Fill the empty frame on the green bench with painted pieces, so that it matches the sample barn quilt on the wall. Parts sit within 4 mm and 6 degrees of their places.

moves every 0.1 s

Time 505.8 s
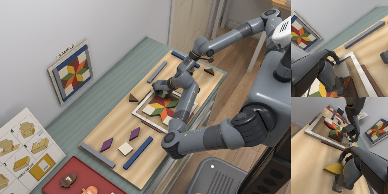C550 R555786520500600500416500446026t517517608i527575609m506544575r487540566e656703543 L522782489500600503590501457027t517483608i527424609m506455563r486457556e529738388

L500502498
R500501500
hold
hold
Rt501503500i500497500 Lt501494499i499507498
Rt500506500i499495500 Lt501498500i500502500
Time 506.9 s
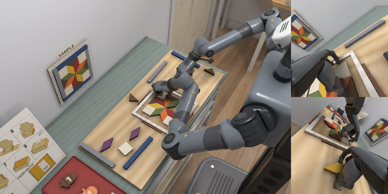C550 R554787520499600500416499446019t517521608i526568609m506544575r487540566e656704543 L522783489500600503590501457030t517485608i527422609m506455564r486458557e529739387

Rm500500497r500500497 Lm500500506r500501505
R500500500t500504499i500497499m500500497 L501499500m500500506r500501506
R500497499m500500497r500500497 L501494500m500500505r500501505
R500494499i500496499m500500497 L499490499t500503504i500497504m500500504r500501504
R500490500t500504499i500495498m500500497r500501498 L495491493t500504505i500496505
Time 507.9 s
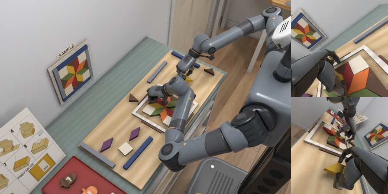C550 R553778516499600501417500444017t517523608i526568609m506544566r487542560e655701543 L515779477500600503589502454036t517490613i527418615m506456574r487460566e525735371

R486494456500495500500 L473501453500503499500e500483450
R484498451500494500500 L473500453500503500500e501478451
R484500449500493500500e470523498 L473500453499503500500
R484500449500493501500e468522496 L473500453499504500500
R484501450500494501500 L473500453500504500500
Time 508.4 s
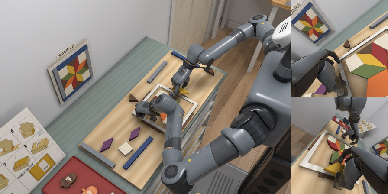C550 R544776488499600500425500434017t517523608i526568609m506544564r487542557e641712543 L499779449500600502585501448036t517490613i527418615m506456574r487460566e526723345

R484504451500494500500 L473500453500503500500
R486506458500494500500 L473500453499503500500
R489508468499496501500 L473500452499503500500
R494508479499498501500 L473501452499503500500
R497506488500499500500 L474502454500503500500
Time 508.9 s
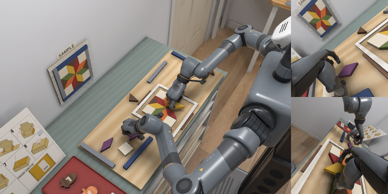C550 R537779468499600500430499428017t517523608i526568609m506544564r487542557e627723537 L484779424500600501582500442036t517490613i527418615m506456574r487460566e533707327

R499503495500499500500 L478503461500503500500e508472487
L482504470500502500500e505481493
L489504480
L494504489499501500500
L498503495
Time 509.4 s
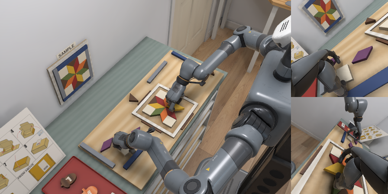C550 R536780467499600500431500428017t517523608i526568609m506544564r487542557e626723536 L476781410500600500579500439036t517490613i527418615m506456574r487460566e536699323

hold
L500500500
hold
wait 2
R501500500500501499500
R502500500501501498500
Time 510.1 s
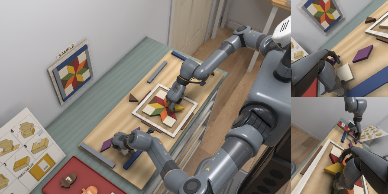C550 R537780467500600500430500428017t517523608i526568609m506544564r487542557e626723536 L475782410500600500579500439036t517490613i527418615m506456574r487460566e536699323

R503501500501502498500
R503503500501502498500
R502507500 L501504500
R500510500 L502508500
R498508500 L502509500
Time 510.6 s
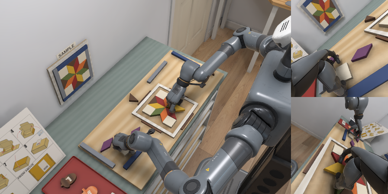C550 R538783467503600501429503430017t517523608i526568609m506544564r487542557e626725536 L476784410500600500579500439036t517490613i527418615m506456574r487460566e536700323

R496505500 L501507500
R495502500 L501506500
R496501500t501505498i500494498m500501499r500500499 Lt500497496i500503496
Rt500502499i500498499m500500499 L500501500t501495494i500505494
Rt500499500i500501500m500499500r500500501
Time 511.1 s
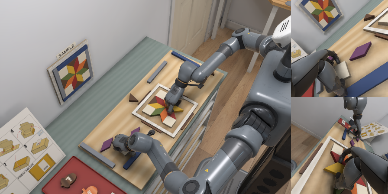C550 R536784467502600501429503430017t517523608i526568609m506545564r486542557e624725535 L476786410500600500579500439030t517486609i527422610m506456574r487460566e536702323

R500500500t500498500m500499501r500500501 Lt500495498i500504498
Rt500497500i500502500 Lt499500500i500501500
Ri500504500m500500504r500499503 Lt500498501i500502500m500501499r500500499
Rm500500506r500499505 Lt500497500i500503499m500501497r500500498
Rm500500506r500498506 Lt501495499i500504498r500500497
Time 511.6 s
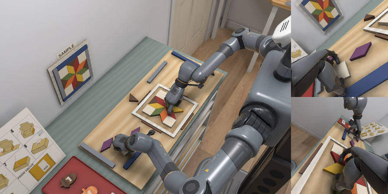C550 R536784467502600501429503430022t517520608i526572609m506544569r487541561e624725535 L476786410500600500579500439027t517484608i527424609m506457573r487460565e536702323

R500499500m500500506r500499505 Li500504499m500500497r500500497
R500495500r500499504 L500498500m500500497
R500490502500501500500t501503500i500497500m500500503r500500503 L500495500t500495499i499505499r500499498
R498489507500504500500t501502499i500498499 L499489500t500494499m500500497r500499498
R496491515500509500500t501504499i500496499m500500499r500500499 L501485501i499507498r500499497
